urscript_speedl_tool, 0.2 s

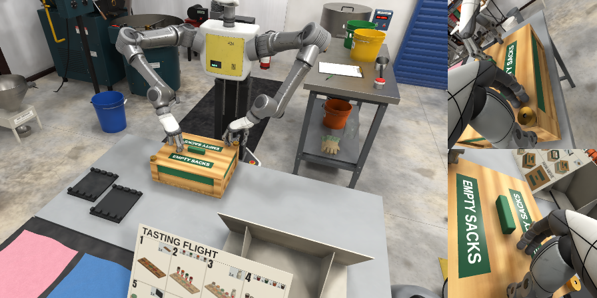R -197 789 1077, 1 100 -1, 53 -1 -85, 54, tips 13 16 134, 26 86 135, 7 87 135, -11 43 71. L 75 788 1104, -1 100 0, 100 1 1, 46, tips 14 -20 134, 26 -82 135, 7 -82 135, -11 -44 71. Base. Camera 918, 1 60 80, 100 -2 0

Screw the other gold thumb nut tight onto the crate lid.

speedl(in_tool([0.000, 0.000, 0.000, 0.00, 0.00, 0.00]), a=5) # right
rq_move(110) # right
set_thumb([0.000, -0.005, -0.001]) # right
set_index([0.000, 0.000, 0.000]) # right
set_middle([0.000, 0.000, 0.000]) # right
set_ring([0.000, 0.000, 0.000]) # right
speedl(in_tool([0.001, 0.006, -0.004, 0.00, 0.00, 0.00]), a=5) # left
rq_move(142) # left
set_thumb([0.000, 0.000, 0.000]) # left
set_index([0.000, 0.000, 0.000]) # left
set_middle([0.000, 0.000, 0.000]) # left
set_ring([0.000, 0.000, 0.000]) # left
set_base([0.000, 0.000, 0.00])
